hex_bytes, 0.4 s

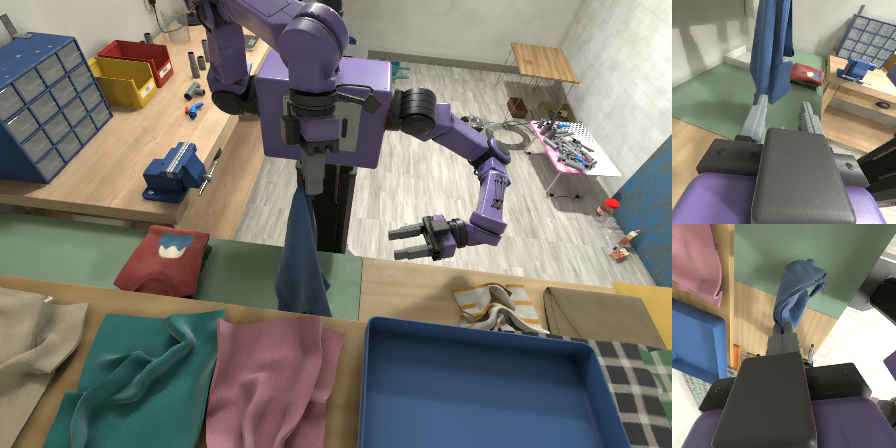R -15 398 422, 1 97 -26, -35 24 90, 3. L 179 633 482, -97 17 -14, -14 0 99, 46. Base. Camera 1686, 5 76 65, 100 -6 0

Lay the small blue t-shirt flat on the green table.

8267F77FB7F1827AEDF9684081B8BC80282980D82C800800800
